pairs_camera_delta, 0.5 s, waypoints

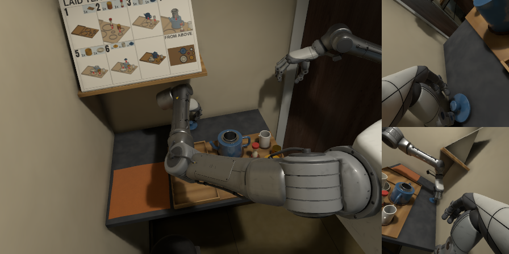R 405 -198 1098, -14 71 69, -98 -19 1, 55, tips 13 15 134, 25 86 135, 7 87 136, -11 87 131. L -1 -39 1253, -6 50 86, -88 39 -29, 35, tips 14 -25 134, 26 -76 135, 7 -76 135, -11 -43 72. Base. Camera 1744, -11 -74 -67

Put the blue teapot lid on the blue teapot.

R: position x=+0 y=+0 z=+0 grip=-1 thumb thumb_x=+0 thumb_y=+0 thumb_z=+0 index index_x=+0 index_y=-1 index_z=-1 middle middle_x=-1 middle_y=+0 middle_z=+0 ring ring_x=+0 ring_y=+0 ring_z=+0 | L: position x=+2 y=+16 z=+14 rotation rx=+0.0 ry=-0.1 rz=+0.1 grip=-2 thumb thumb_x=+0 thumb_y=-1 thumb_z=+0 index index_x=+0 index_y=+1 index_z=+0 middle middle_x=+0 middle_y=+0 middle_z=+0 ring ring_x=+0 ring_y=+0 ring_z=-1 | base forward=+0 left=+0 turn_left=+0.0
